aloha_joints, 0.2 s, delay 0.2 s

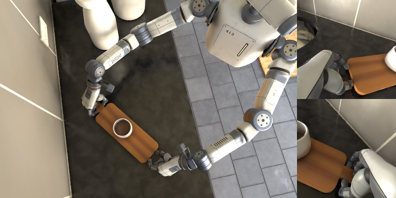R joints 53 39 -21 54 57 -68 4, 598 -345 19, -1 31 -95, 99 -14 -5, 16, tips 16 24 108, 19 66 108, 6 45 63, -10 43 56, -22 42 51. L joints 73 14 -76 40 105 -39 18, 638 -21 37, -12 -69 -72, -99 11 6, 13, tips 12 -28 125, 19 -72 123, 5 -40 64, -10 -38 59, -21 -37 55. Torso joints 576. Camera 698 -15 1109, -23 -15 -96, -55 83 0
[1.280, 0.238, -1.321, 0.701, 1.828, -0.683, 0.320, 0.14, 0.012, -0.028, 0.125, 0.019, -0.072, 0.123, 0.005, -0.040, 0.064, -0.010, -0.038, 0.059, -0.021, -0.037, 0.055, 0.926, 0.687, -0.361, 0.938, 0.992, -1.194, 0.069, 0.17, 0.016, 0.024, 0.108, 0.019, 0.066, 0.108, 0.006, 0.045, 0.063, -0.010, 0.043, 0.056, -0.022, 0.042, 0.051, 0.576]

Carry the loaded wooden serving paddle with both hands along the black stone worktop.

[1.323, 0.418, -1.435, 1.024, 1.783, -0.602, 0.533, 0.13, 0.013, -0.028, 0.125, 0.021, -0.072, 0.123, 0.005, -0.040, 0.064, -0.010, -0.038, 0.059, -0.020, -0.037, 0.055, 0.849, 0.734, -0.341, 1.162, 1.004, -1.254, 0.183, 0.01, 0.020, 0.047, 0.097, 0.021, 0.045, 0.096, 0.006, 0.045, 0.062, -0.010, 0.042, 0.056, -0.022, 0.042, 0.051, 0.576]
